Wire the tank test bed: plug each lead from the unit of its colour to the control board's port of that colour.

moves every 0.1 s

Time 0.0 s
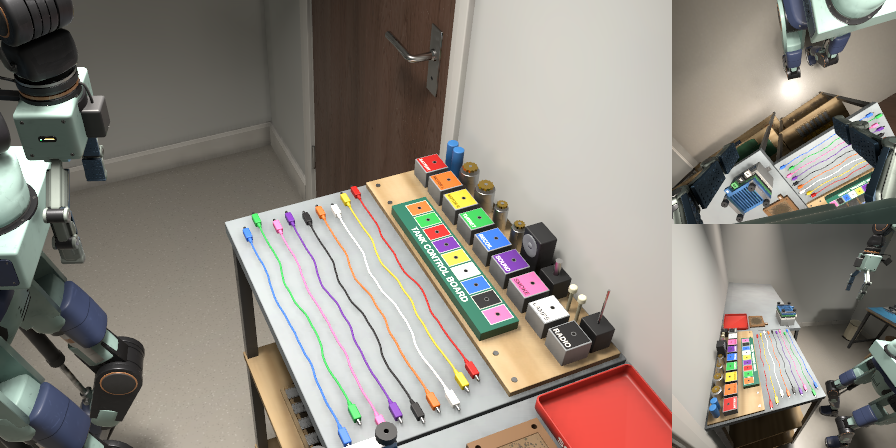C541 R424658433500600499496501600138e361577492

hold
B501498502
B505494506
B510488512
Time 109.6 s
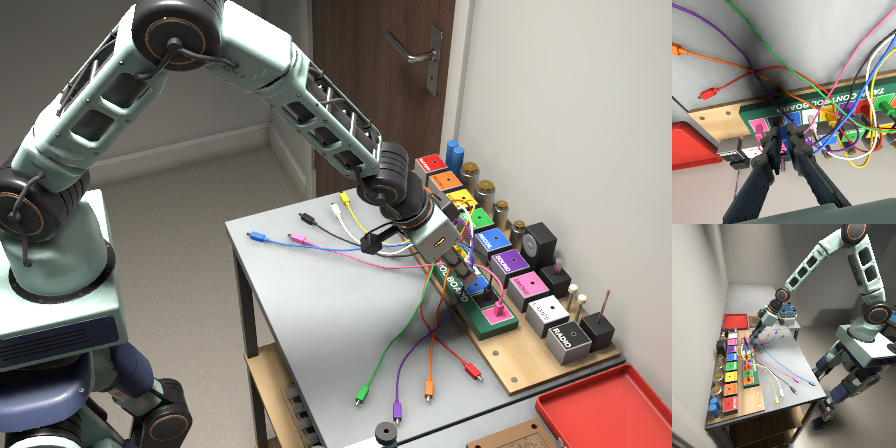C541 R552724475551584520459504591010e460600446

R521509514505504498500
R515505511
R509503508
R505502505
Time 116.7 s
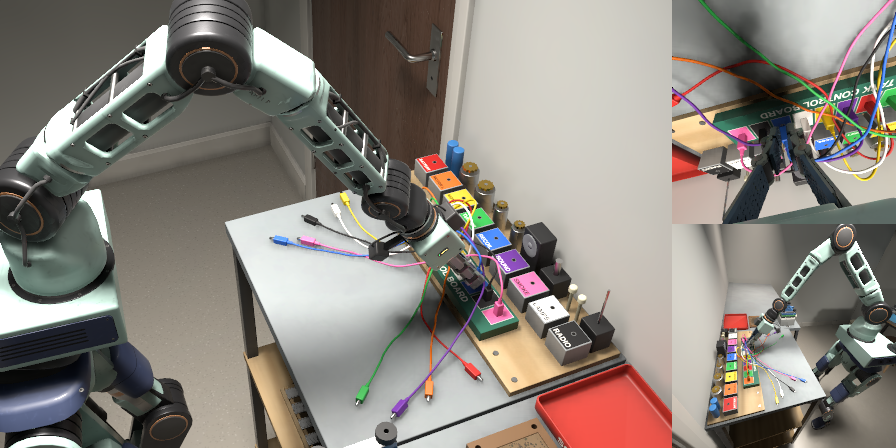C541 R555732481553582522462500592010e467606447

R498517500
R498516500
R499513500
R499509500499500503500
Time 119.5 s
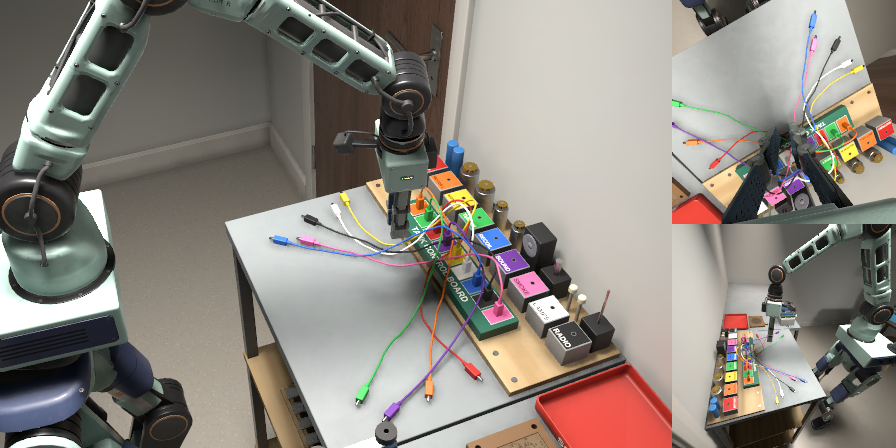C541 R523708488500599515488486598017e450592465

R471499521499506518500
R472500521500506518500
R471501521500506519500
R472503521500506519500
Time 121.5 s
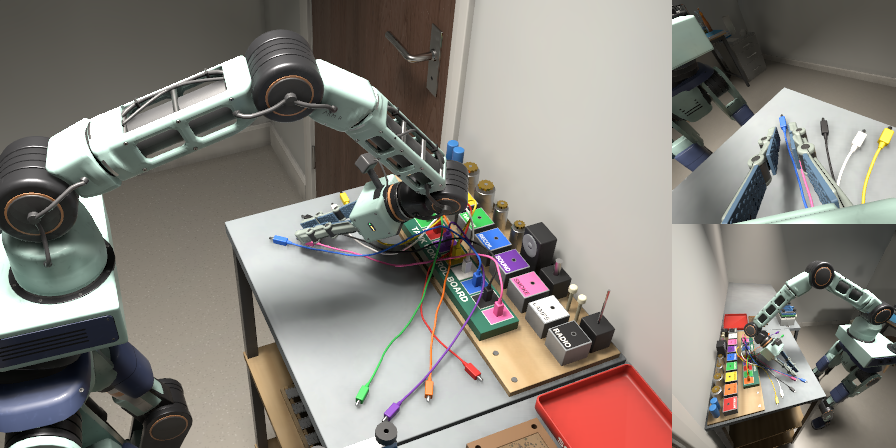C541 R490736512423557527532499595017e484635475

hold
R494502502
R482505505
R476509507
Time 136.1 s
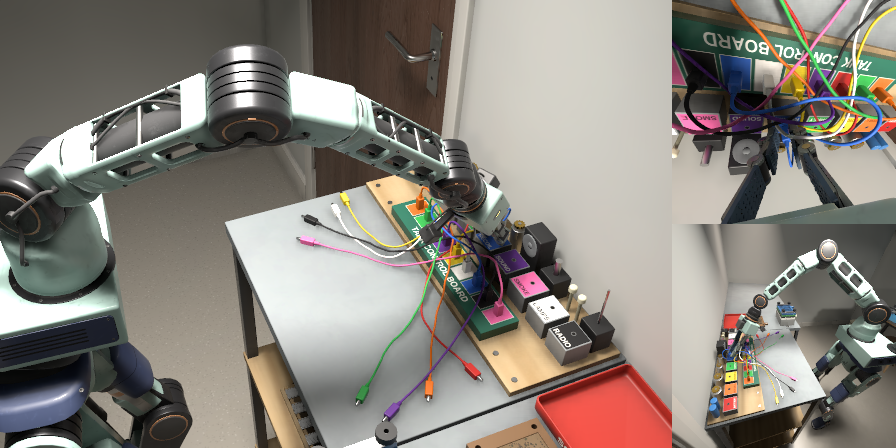C541 R567728502539582542427500568016e476620440

R492484492499500501500
R488477489497500502500
R486471486493499505500
R484469483489497508500
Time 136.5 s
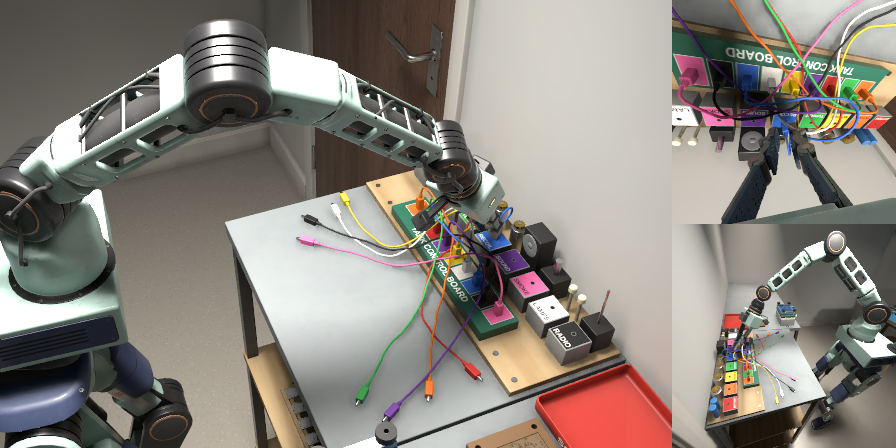C541 R563719497536585538426501568017e470611441

R483471480486497510500
R479478477484497511500
R477483475484497511500
R476488474484497511500
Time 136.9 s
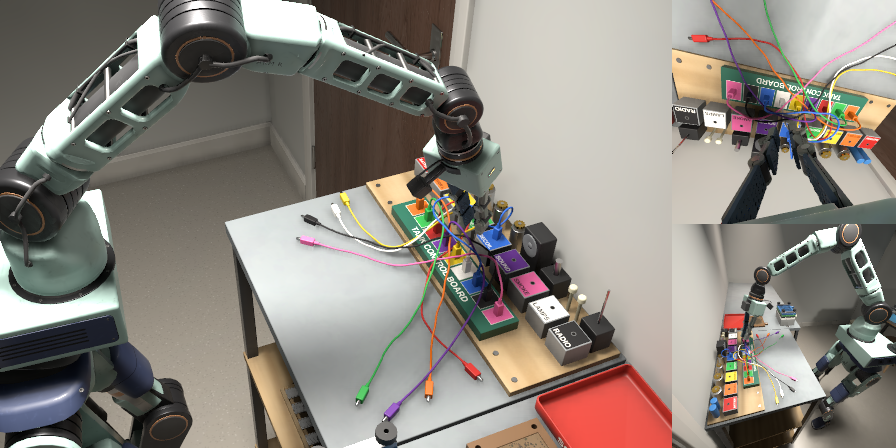C541 R554708488522596520423504564017e464603450

R476492473484497511500
R476496473485497511500
R475497472484497511500
R475499473484497511500
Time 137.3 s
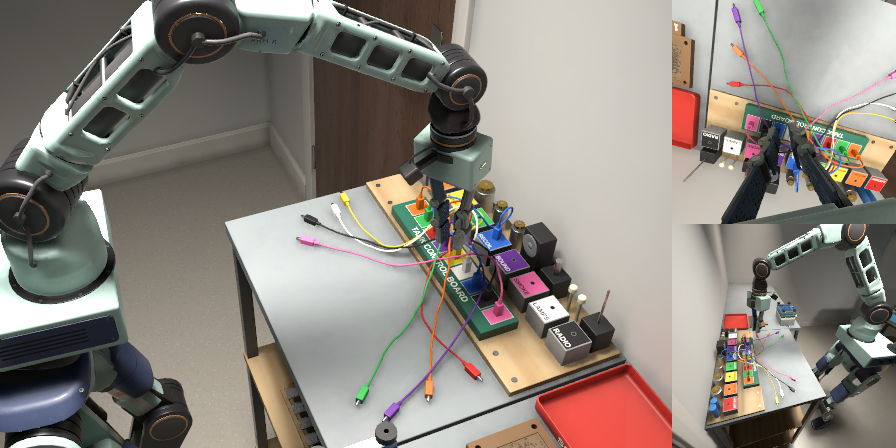C541 R543705476507600498420506559017e462601455

R475501473484497511500
R476503474485497511500
R476505474485497512500
R476506474484497511500
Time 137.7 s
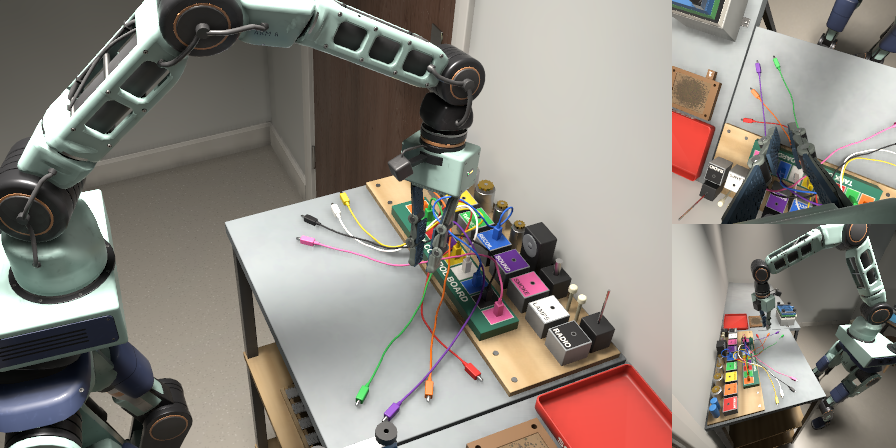C541 R533706464491597475416506554017e463601459

R476508474484497511500
R477510475485497511500
R479515476485497511500
R480519477484497511500
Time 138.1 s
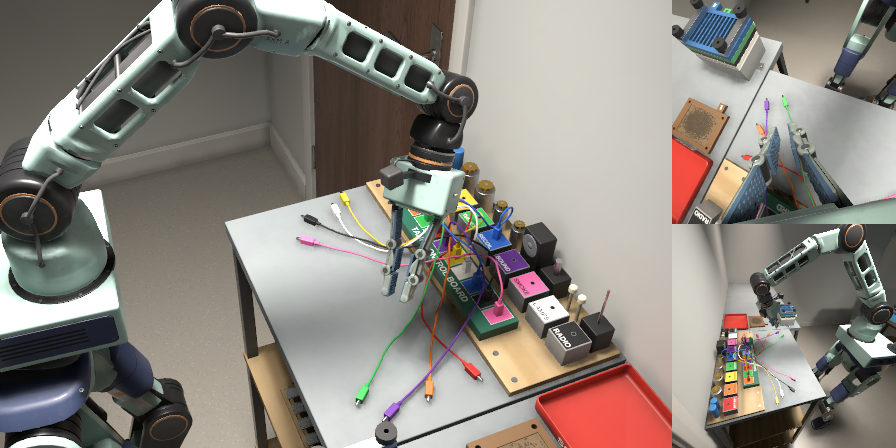C541 R523711453478586453413505549017e466605464

R484525482485497510500
R488531486485497510500
R493534491485497510500
R497536495486497509500
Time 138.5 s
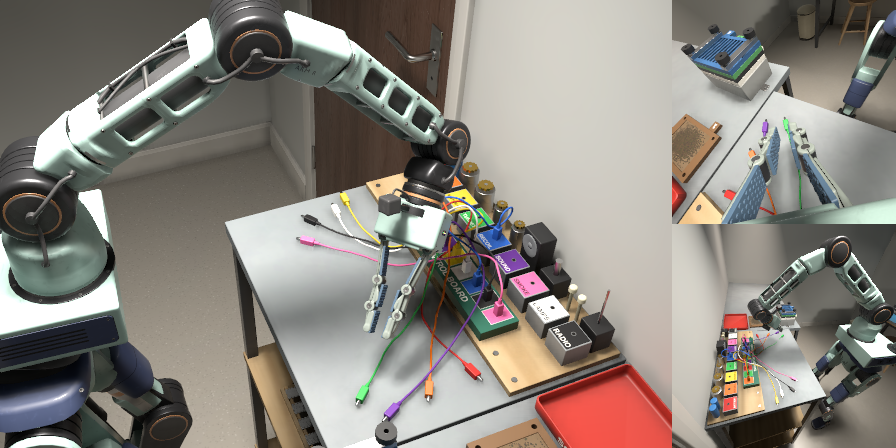C541 R517723446468568434410502544017e476619472

R499531497489498507500
R499524498494499504500
R499514498497499501500
R499509499
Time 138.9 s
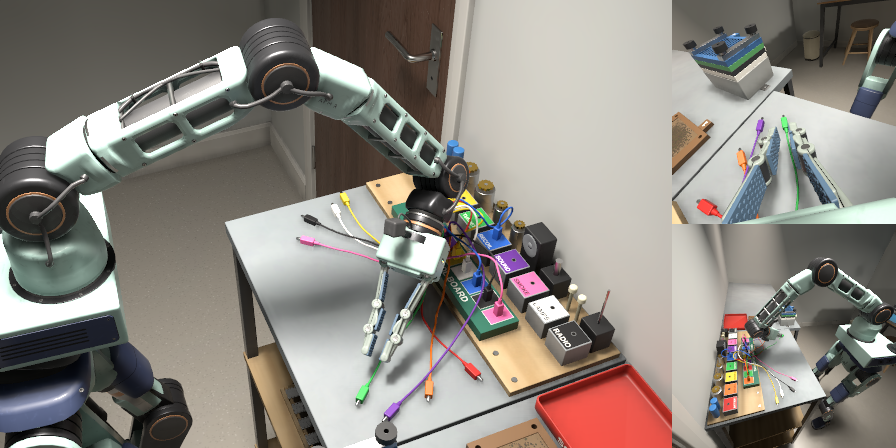C541 R517734445465557426410500543017e482632477

R500506500500500500500
hold
hold
hold
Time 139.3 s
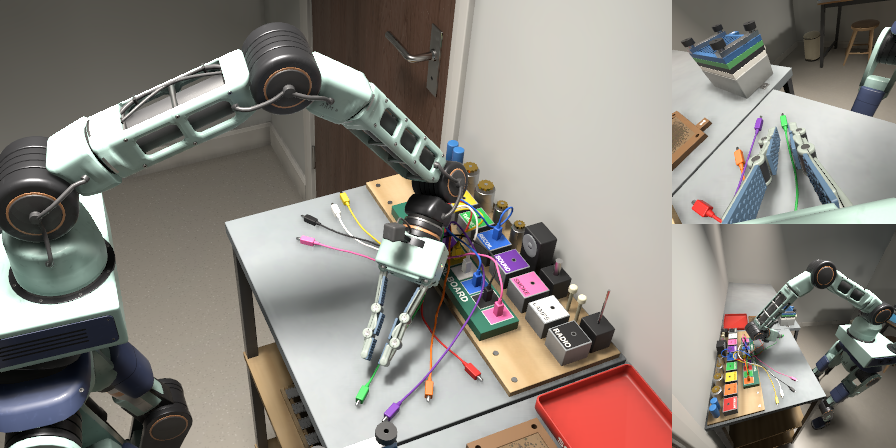C541 R517735445465557426410500543016e482633477

hold
R494503489
R489506478
R489509477
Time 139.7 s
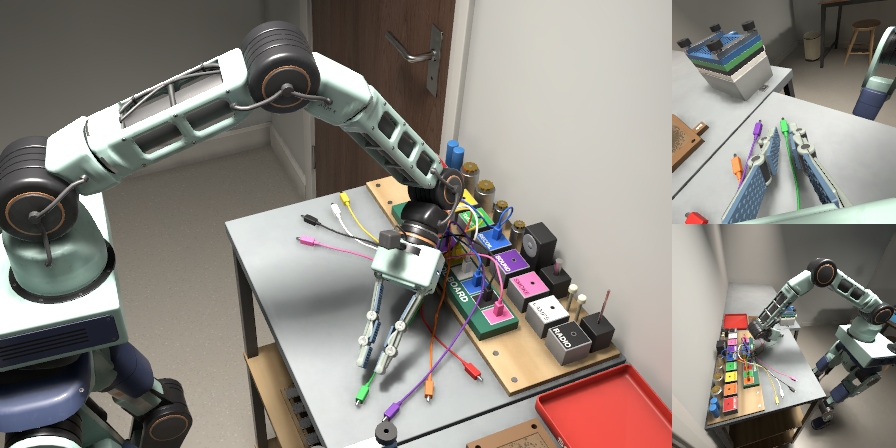C541 R515737440465557426410500543017e482632475

R492511484
R495511490
R498508495
R499505498
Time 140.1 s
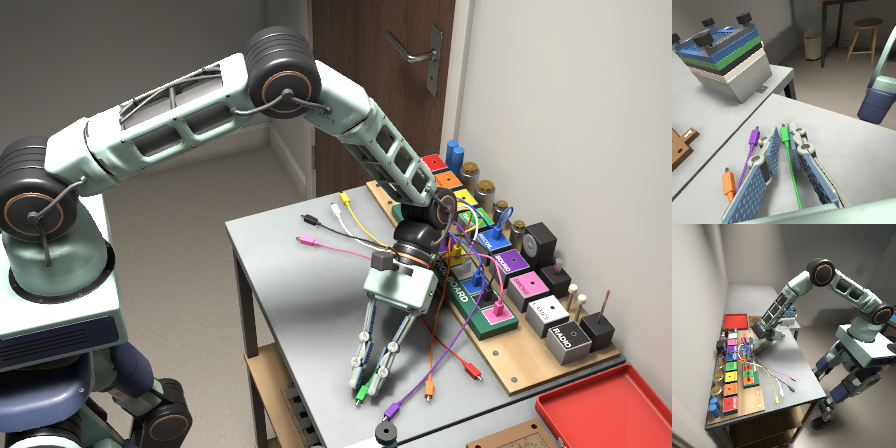C541 R512741435465557426410500543017e483633474

R499503499
hold
hold
R500501500500500500483
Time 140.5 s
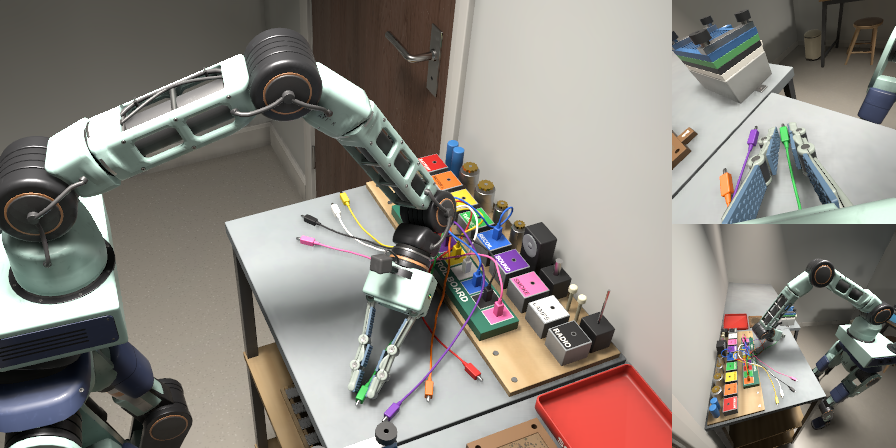C541 R512742435465557426410500543016e483633474

hold
hold
hold
hold
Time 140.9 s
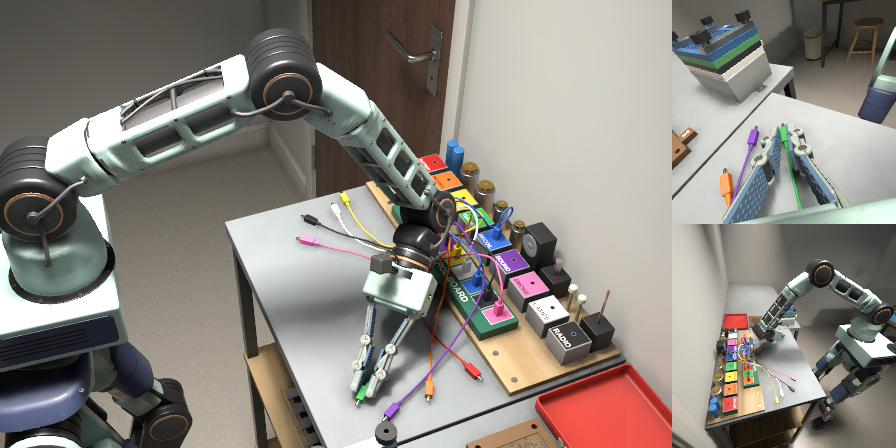C541 R512742435465557426409501543011e483634474

hold
hold
hold
R500494502501501500500
R501485504502501499500
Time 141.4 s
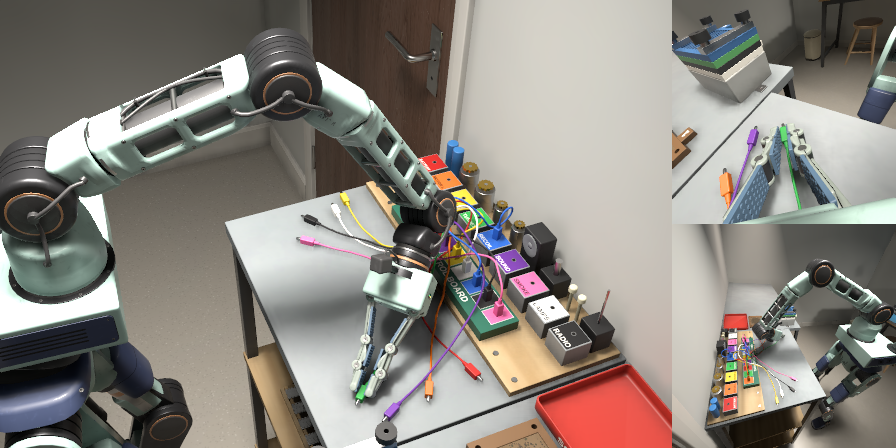C541 R512741435465558426410500543010e483633474

R502473505503502496500
R502464507506503494500
R502456509509505491500e476455483
R503451511510506489500
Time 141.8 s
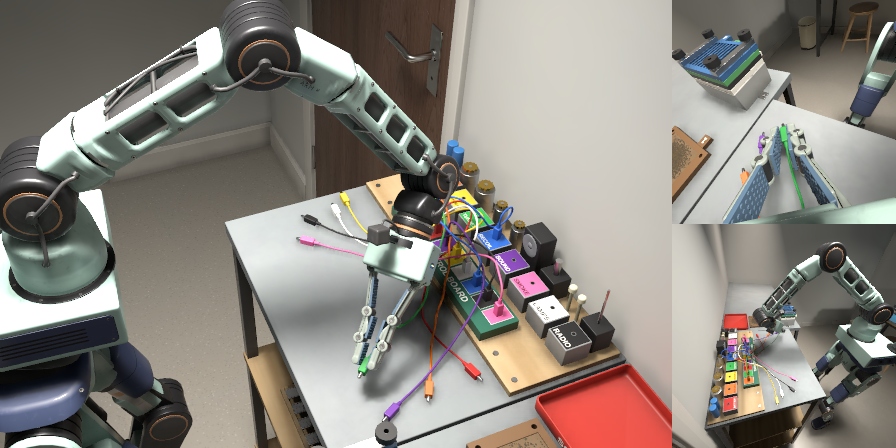C541 R513727438468567433412504547010e476618469

R505451519511507488500
R506458528511507489500
R509466536511507488500
R509474541512507488500
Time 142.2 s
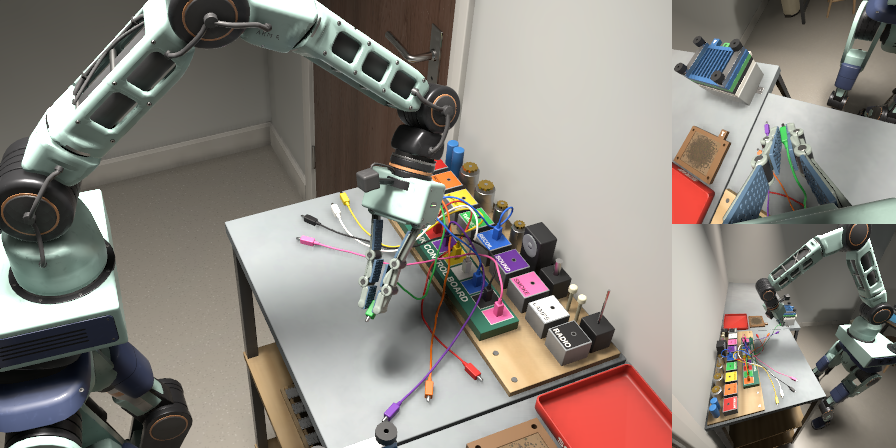C541 R515708450476583449418511557010e462601465

R509481545512506488500
R509488546512506488500
R510492547512507487500
R509495546512506487500
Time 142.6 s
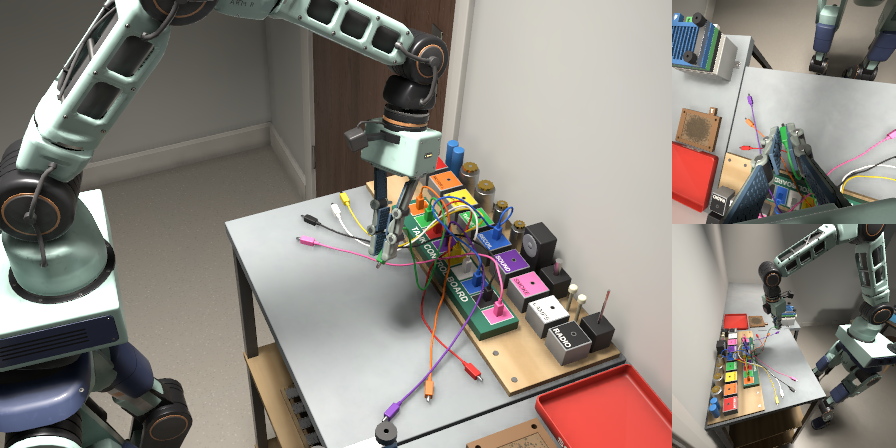C541 R519702470489594467427515567010e454595466

R510497547512506487500
R511498546512506487500
R514499546513506487500
R516499544513506487500
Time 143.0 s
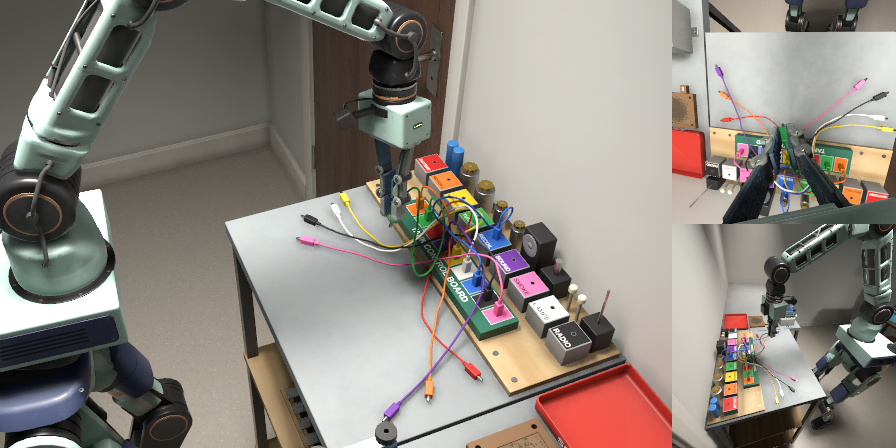C541 R524701490506599485436515576010e449592468

R520500542512507487500
R524501540512507487500
R529502535512506488500
R534503529512506487500
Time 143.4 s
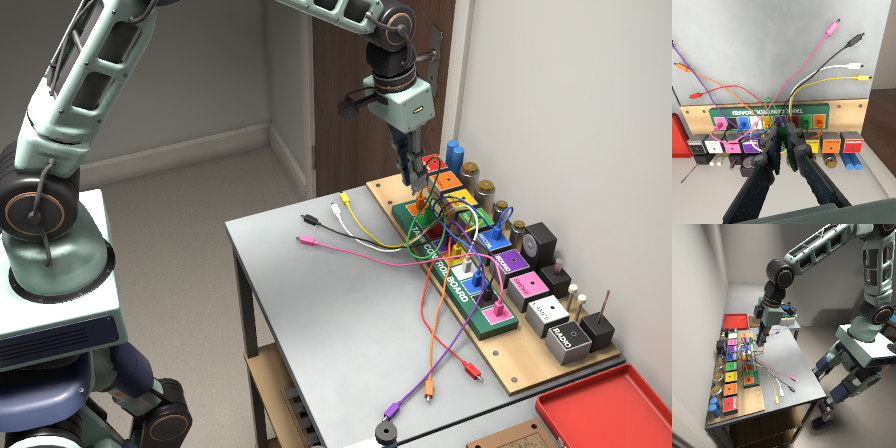C541 R534701508523597501447512584010e449592471

R539506524513506487500
R542510519513506486500
R541518514512506486500
R537526512511506487500
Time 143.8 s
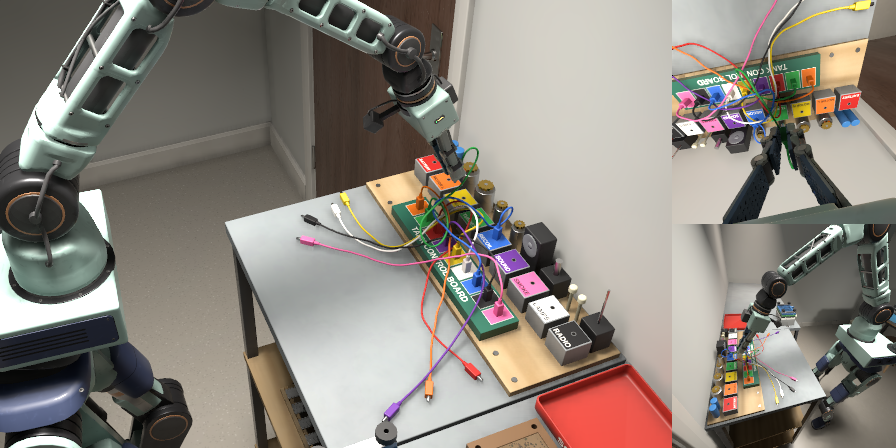C541 R551705518542589516457504590010e456597473

R528532507509505490500
R520534502506503492500
R512528496
R505519494
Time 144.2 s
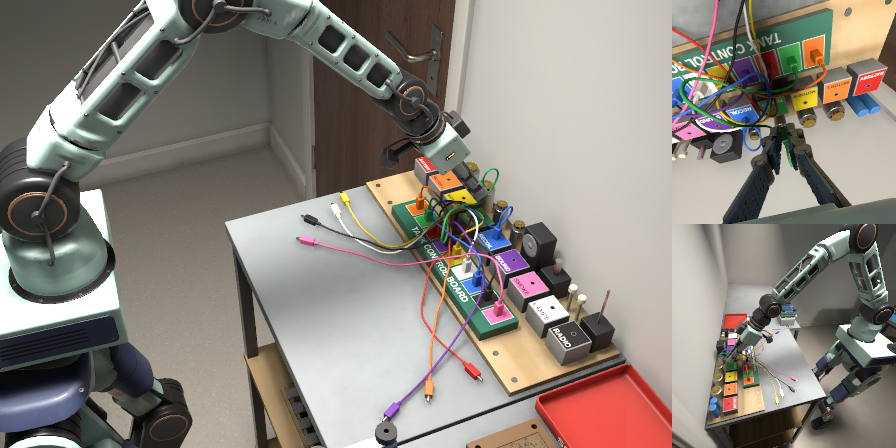C541 R561719520553582522462500592010e463604476

R501511494500500500500
R500508495
hold
hold
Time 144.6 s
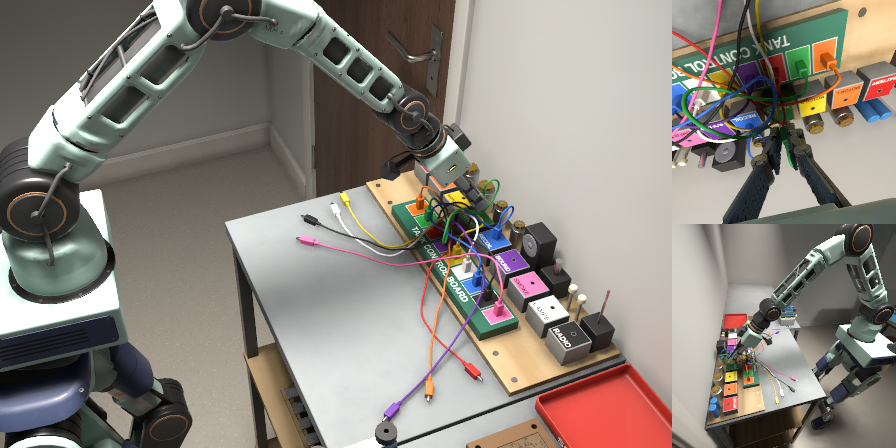C541 R561722518553582522462500592010e465606476

hold
R501505499
R501510499
R500511499
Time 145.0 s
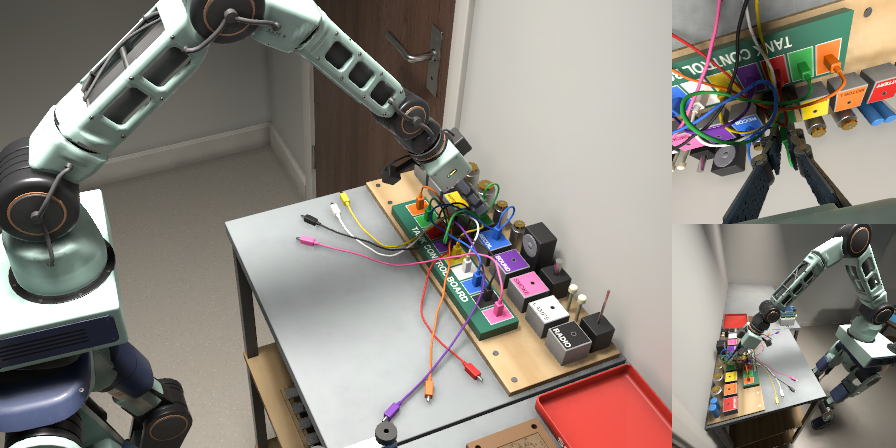C541 R562725518553582522462500592010e466607476

R499507499
R500505500
R500506500
R499507500
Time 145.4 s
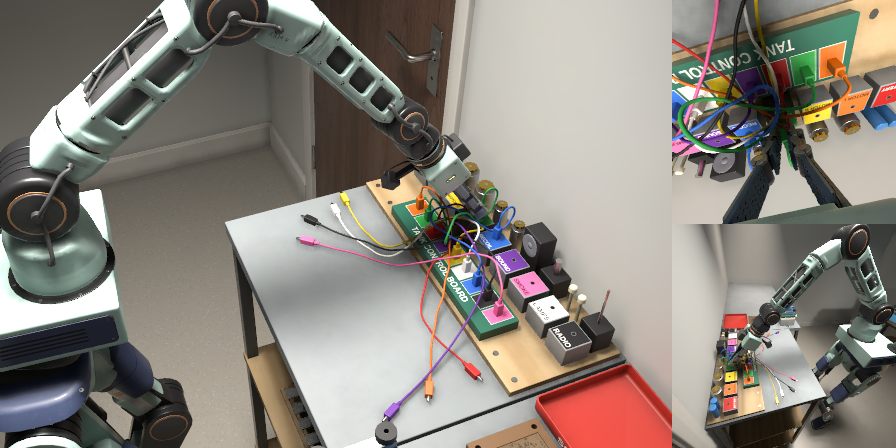C541 R561727517553582522461500592010e467608477

R499510499500500501500
R499514499499500502500
R498517499
R498515499
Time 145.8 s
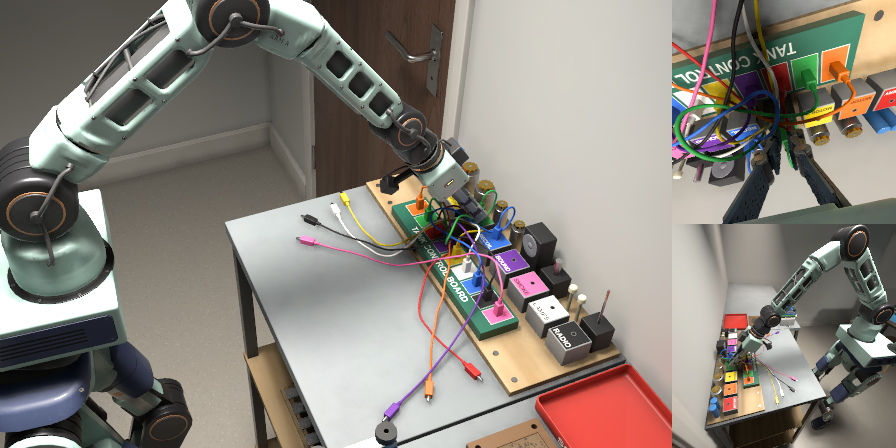C541 R561728518554581523461500592010e468610478

hold
R499509499
R500504499500501502500
R500502499
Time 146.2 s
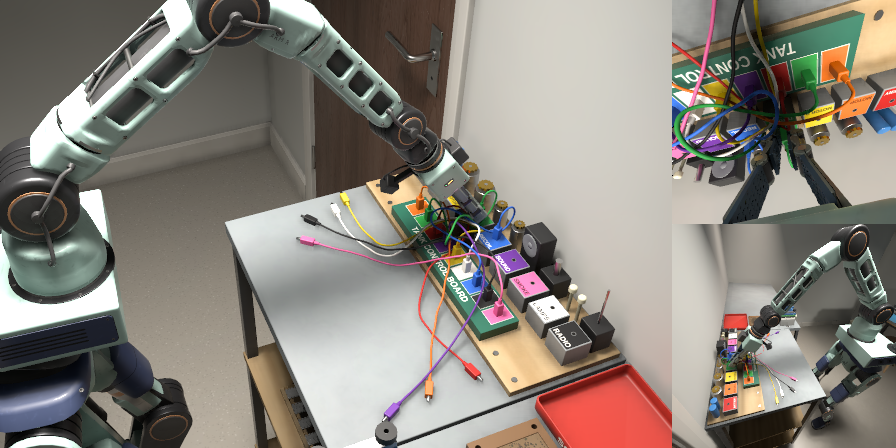C541 R561728518554581522462500592010e467609478

R500500499
hold
R500499499
hold
hold
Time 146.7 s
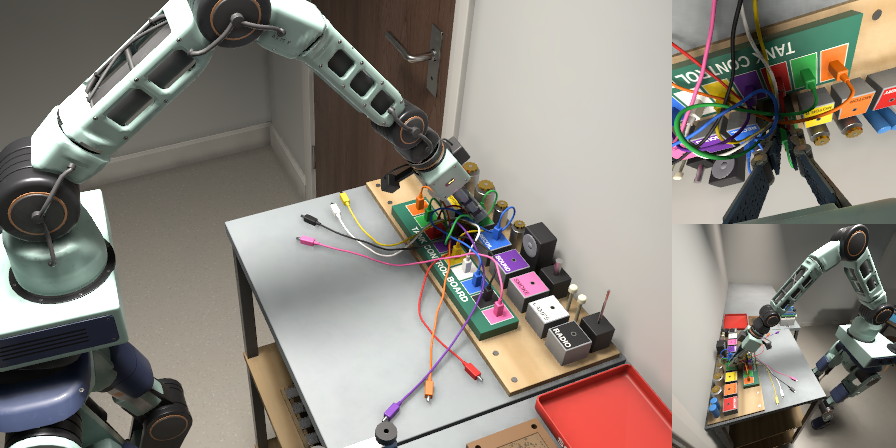C541 R561728518553582522462500592010e467609477

R500500499500500500510
R500500499500500500509
hold
hold
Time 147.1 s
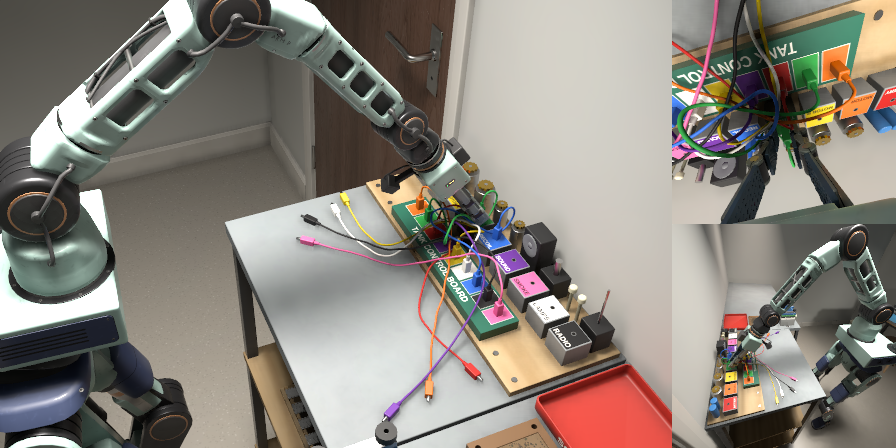C541 R561728517553582522462500592020e467609477

R498496500500500500497
R495491499
R489483497500500502500
R484476494500501505500
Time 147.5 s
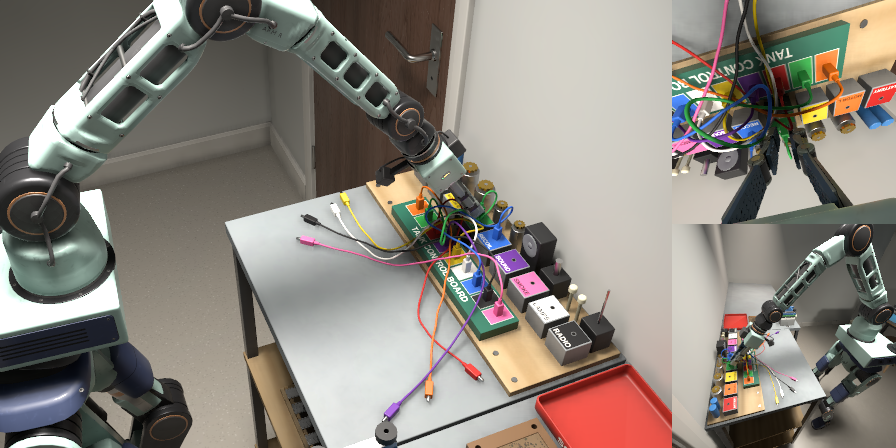C541 R558723516551583522462499593016e465606475

R483471492499503509500
R482472494499505514500
R480475495500506517500e494492484
R477479495500506518500e497495486
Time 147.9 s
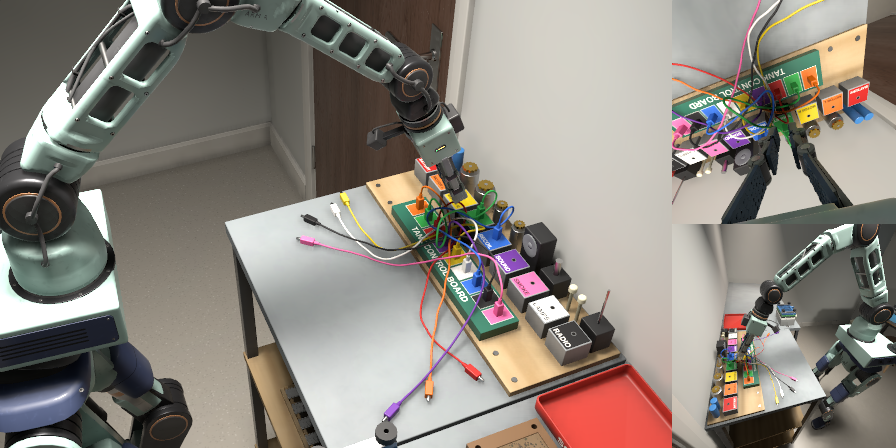C541 R549711513535592518471493595017e460599469

R474482496500506519500
R471487497500506519500
R471493498499506518500
R470495498499506519500
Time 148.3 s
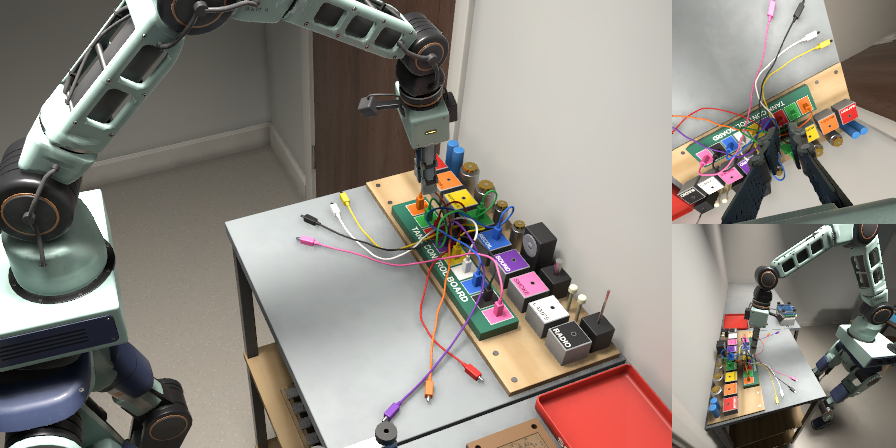C541 R537706512510598515482487598017e459598466

R470498498500507519500
R471500498500507519500
R471502498500506519500
R471504499500506519500
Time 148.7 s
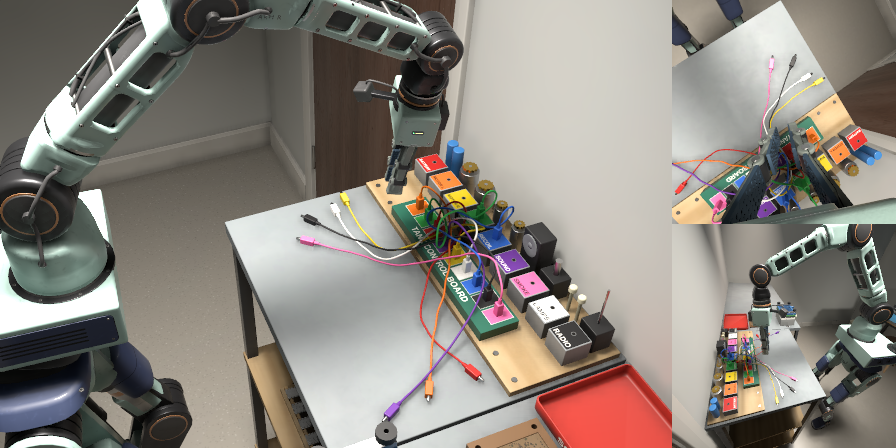C541 R524706511484598515496484599017e462601466

R472506499499506518500
R472507499499506518500
R472510499500506519500
R474513499500506519500
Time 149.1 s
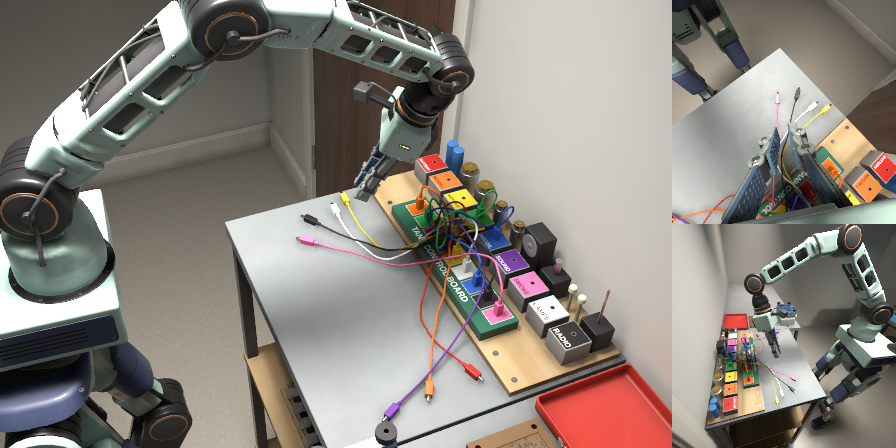C541 R511710510459590517510486599017e468607466

R476517499500506518500
R479521500500507518500
R484525500500507518500
R490529501500506518500
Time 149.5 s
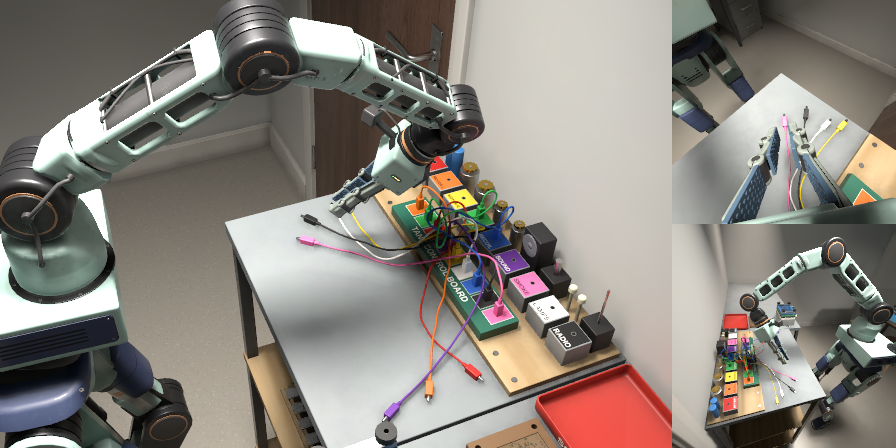C541 R503720510438576521523491597017e477618465

R494531502500506518500
R496532502499506517500
R497530501499505514500
R498524501500503510500
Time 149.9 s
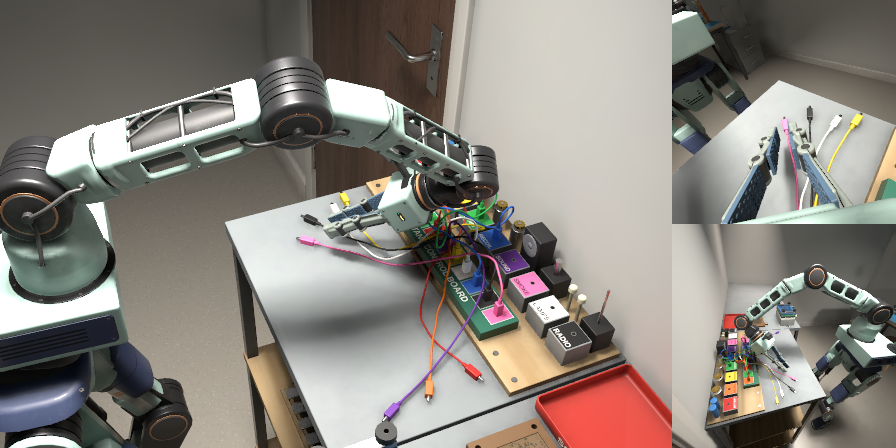C541 R502733511424560526532499595016e487639466

R498516501500502505500
R499510501
R499505501500501500500
R500502500
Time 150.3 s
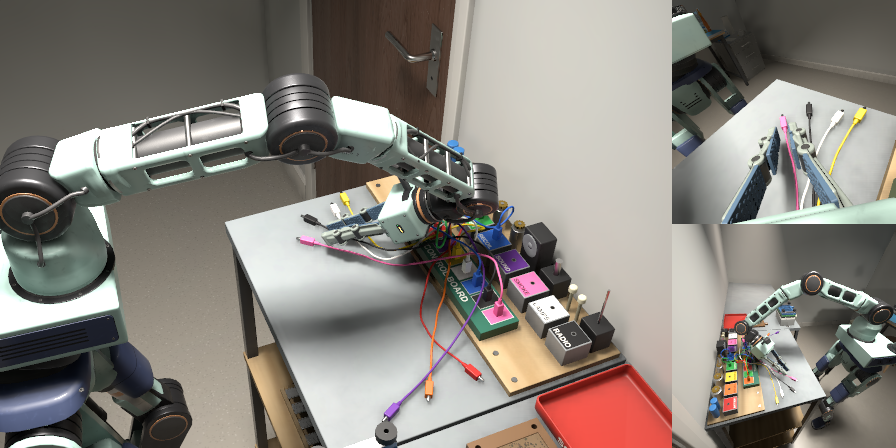C541 R501737511423557527533500594017e488646467

hold
hold
hold
R489502504
R478505508
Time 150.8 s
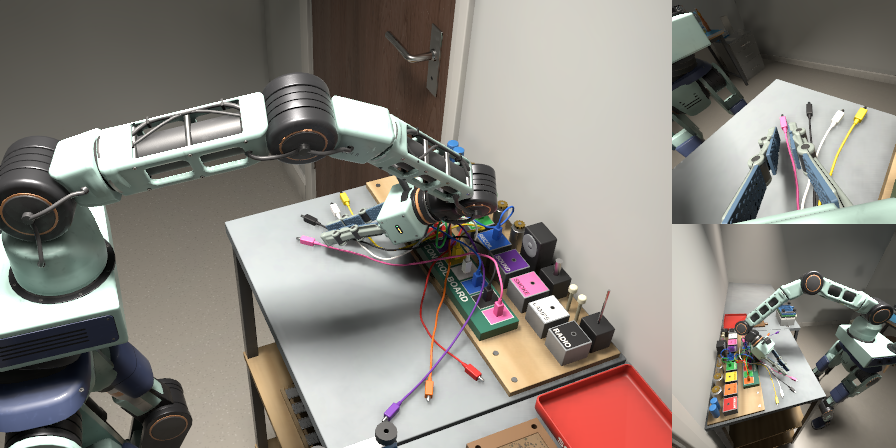C541 R499737512423557527533500594017e488645467

R478508508
R484510506
R492509503
R496507502
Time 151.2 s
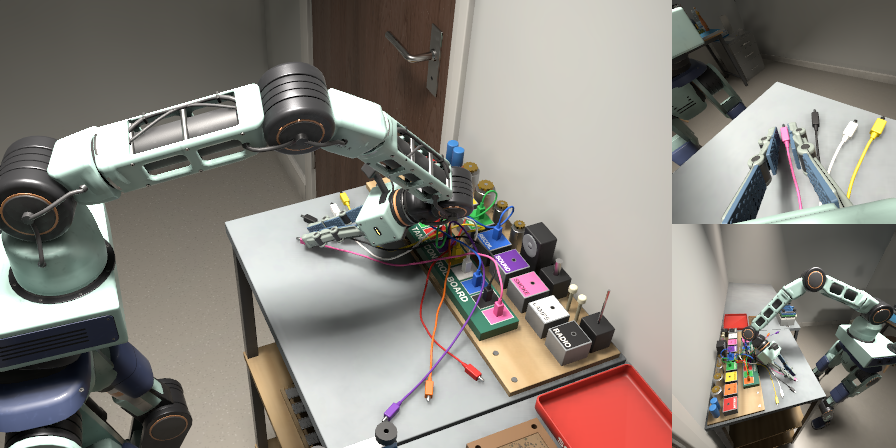C541 R492741514423557527533500594016e487642467

R498506501
R498504501
hold
hold
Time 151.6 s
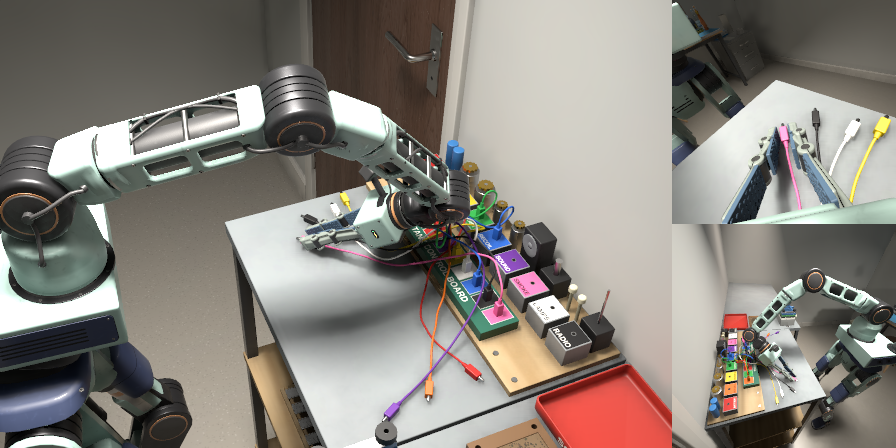C541 R491743515423557527533500594017e488643467

R500500500500500500483
hold
hold
hold
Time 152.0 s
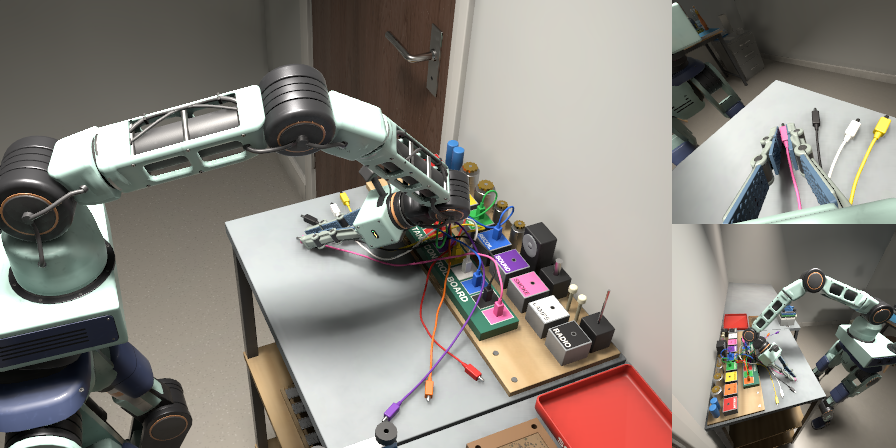C541 R491743515423557527533500594011e488643467

hold
hold
hold
hold
R501494499500500499500
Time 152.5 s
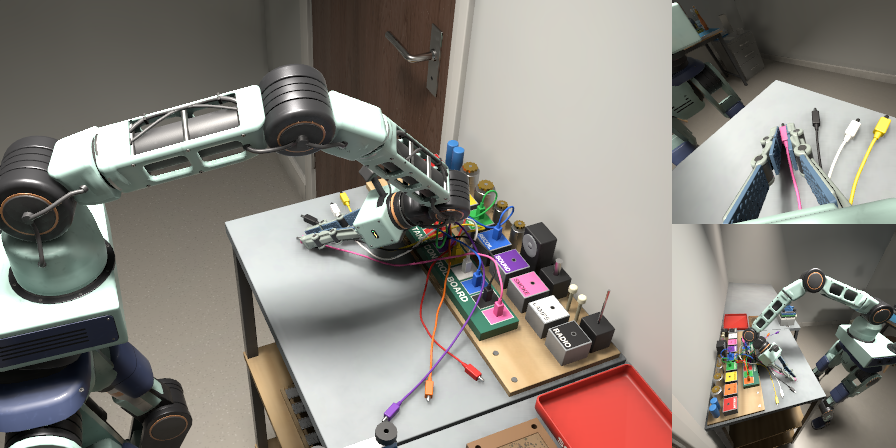C541 R491743515423557527533500594010e488643467

R503486497500499498500
R505475495500498495500e492475493
R506466494500497491500
R508458491500495487500
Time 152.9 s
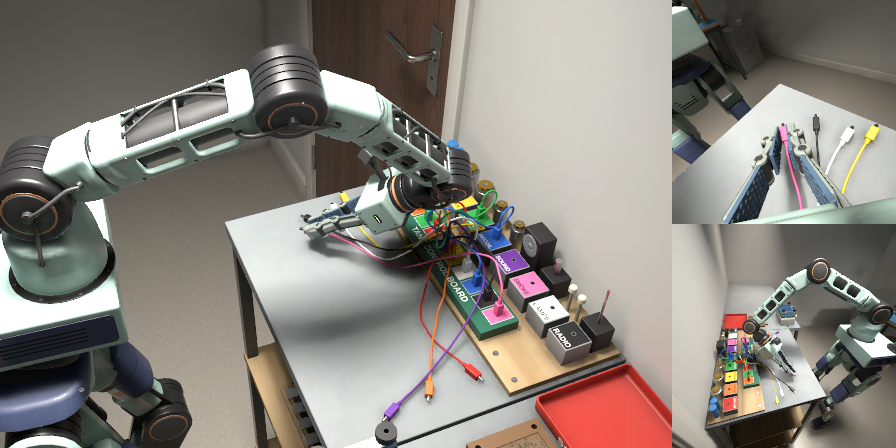C541 R493733513427563526531497595010e484632465

R511454489500494484500
R516459484500494483500
R522464478501493483500
R526473472500493483500
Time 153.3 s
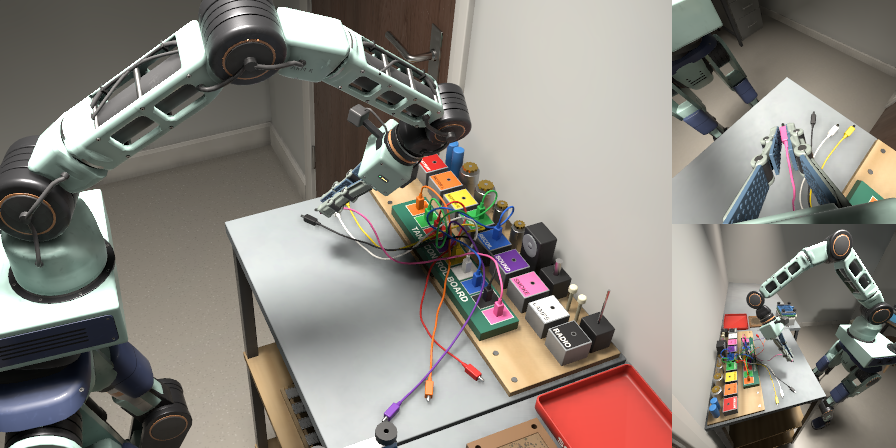C541 R500714506444580520520489597010e472611462

R528481471500494484500
R530486470500494484500
R530490469500494483500
R531493468500494482500
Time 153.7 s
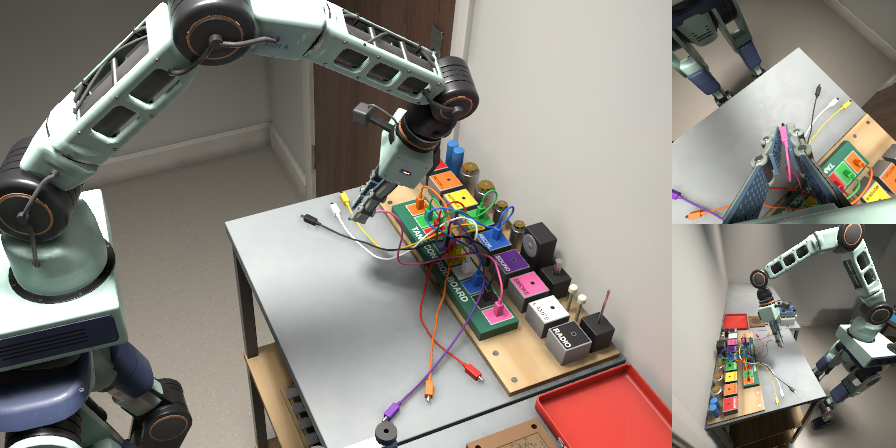C541 R513707493464592516508486599010e464603458

R530495468500494482500
R530498468500494482500
R531498469500494483500
R532498470500494483500
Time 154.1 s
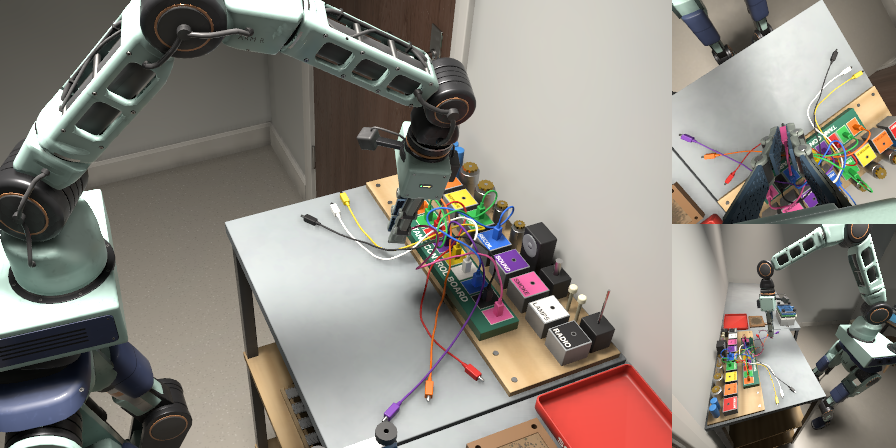C541 R527706479487598515494484599010e459598452

R533500472500494482500
R535501475500494482500
R537501478500494482500
R539502486500494482500
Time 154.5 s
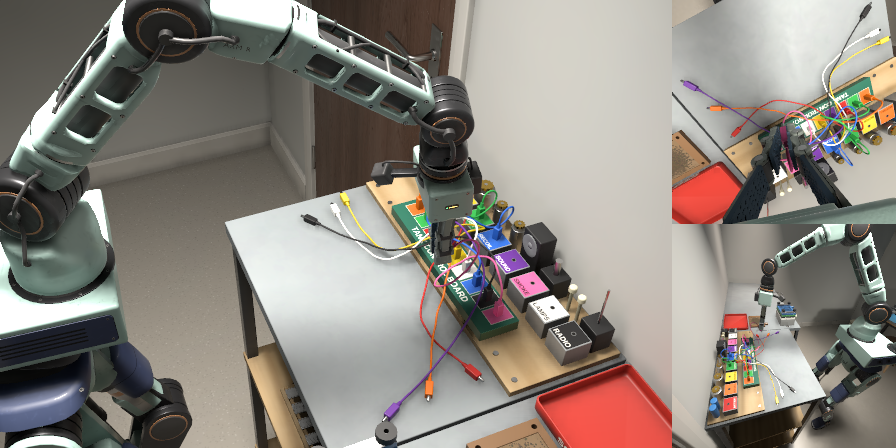C541 R542706468512598515481487597010e457597447

R539504494500494482500
R539507505500494482500
R539510513501495482500
R537515517501495482500
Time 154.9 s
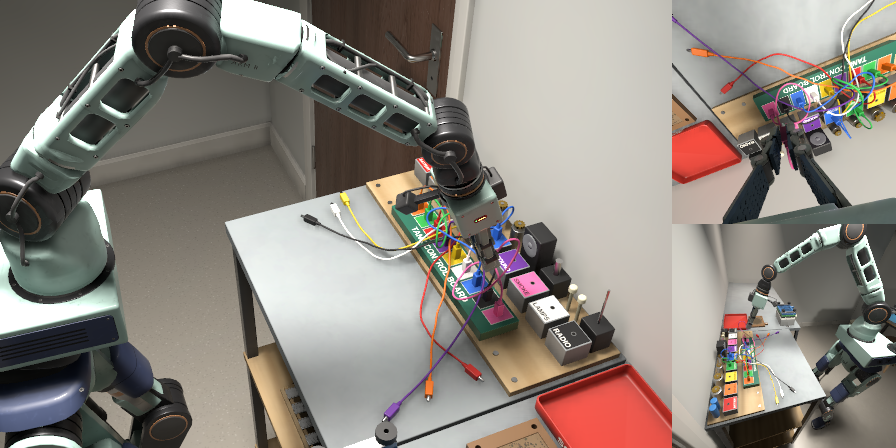C541 R559709468535592518470493595010e460600445

R535519518500494483500
R532523516500495486500
R527524513501497490500
R519520510
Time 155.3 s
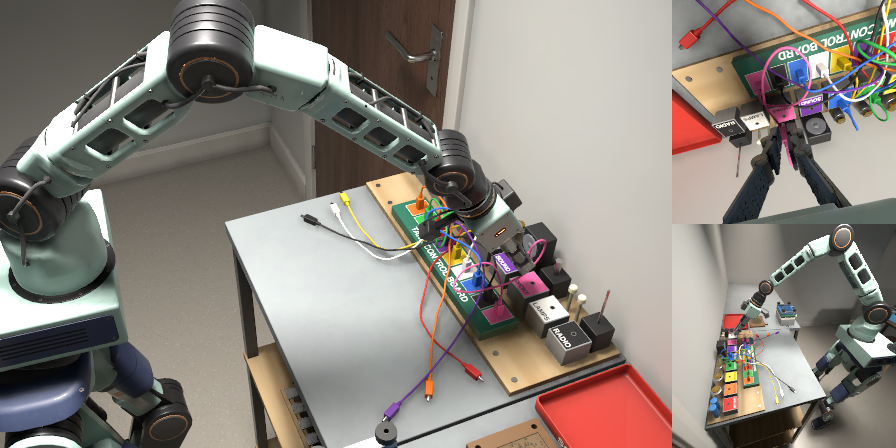C541 R573718475552583522462500592010e468608444

R513513508
R508507505500500499500
R504506503
R501503501
